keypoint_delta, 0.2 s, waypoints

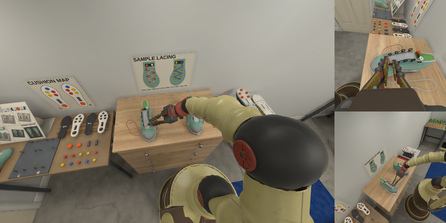R -90 661 389, -73 68 6, -12 -21 97, 12. Camera 1733, 0 81 58, 100 -1 0

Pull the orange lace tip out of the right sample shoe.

R508514509489486490492492491
